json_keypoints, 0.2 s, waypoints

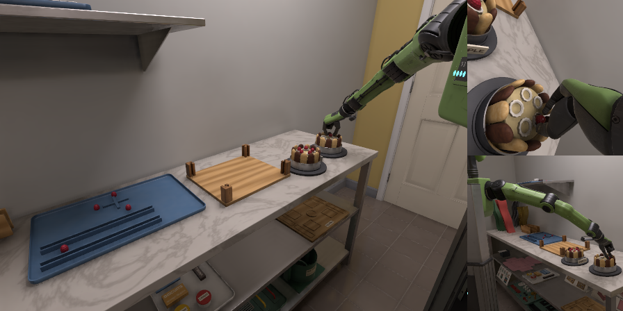R 137 -813 916, -14 -35 -93, 93 -38 0, 11, tips 15 28 125, 15 65 126, 7 44 71, -10 41 66. Base. Camera 463 479 1323, 15 -91 -39, -99 -15 -3
{"arm": {"points": [154.2, -771.8, 1026.8, 123.0, -807.6, 915.5, 151.6, -819.3, 915.6], "thumb": [15.3, 28.3, 124.7], "index": [15.1, 65.0, 125.9], "middle": [6.7, 43.6, 70.9], "ring": [-10.1, 40.5, 65.7]}, "base": [0.0, 0.0, 0.000]}

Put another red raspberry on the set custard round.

{"arm": {"points": [154.2, -772.0, 1027.6, 122.8, -807.8, 916.4, 151.8, -819.6, 916.4], "thumb": [15.2, 27.7, 124.6], "index": [15.8, 64.0, 126.1], "middle": [6.2, 43.6, 72.9], "ring": [-10.1, 40.6, 65.5]}, "base": [0.3, 0.0, 0.000]}
